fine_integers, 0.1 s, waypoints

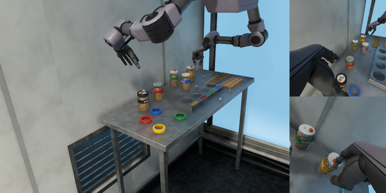R 372 -327 153, 0 0 -100, 100 -3 0, 9, tips 15 30 124, 22 63 126, 5 44 74, -11 40 66, -27 38 59. L 351 331 321, -32 -38 -87, -77 64 0, 96, tips 15 12 123, 26 -105 124, 5 -106 125, -16 -106 122, -40 -102 103. Base. Camera -560 1260 687, 63 -67 -39, -75 -66 -7
37215,-32687,15346,22540,21873,15,888,1500,2964,12440,2190,6336,12579,500,4367,7410,-1132,4019,6578,-2705,3760,5934,35105,33073,32091,11227,-24020,2955,9600,1506,1198,12309,2592,-10542,12444,500,-10618,12530,-1612,-10634,12168,-3972,-10202,10318,0,0,0

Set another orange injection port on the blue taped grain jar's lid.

37264,-32660,15300,22596,21853,-3,871,1506,2944,12428,2201,6355,12584,500,4387,7409,-1139,4029,6602,-2721,3754,5896,35123,33061,32096,11226,-24021,2953,9600,1500,1195,12310,2592,-10540,12445,500,-10616,12531,-1612,-10634,12168,-3972,-10201,10319,0,3514,0
